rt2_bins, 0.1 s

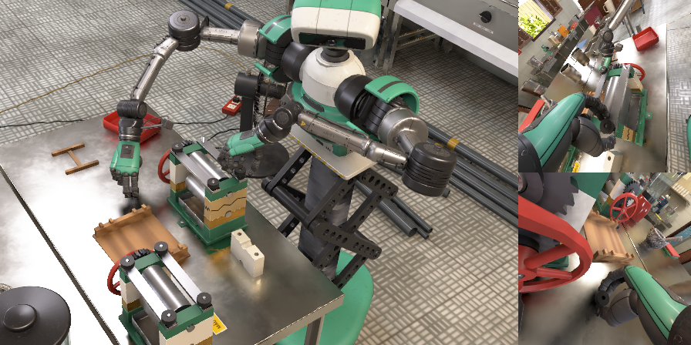R 569 -181 16, 0 0 -100, 63 78 0, 21, tips 15 29 124, 24 65 125, 5 65 125, -10 43 56, -22 42 51. L 405 86 198, 0 0 -100, -66 75 0, 36, tips 15 -21 124, 24 -72 126, 7 -72 125, -10 -40 66, -21 -39 60. Base. Camera 1174 1072 1183, -50 -60 -62, -80 60 7

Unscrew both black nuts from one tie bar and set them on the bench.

0 128 128 128 128 128 128 240 128 128 128 128 128 128 128 128 128 128 128 128 128 128 128 128 128 128 128 128 128 165 128 126 128 128 130 128 128 129 128 128 128 128 128 128 128 128 128 128
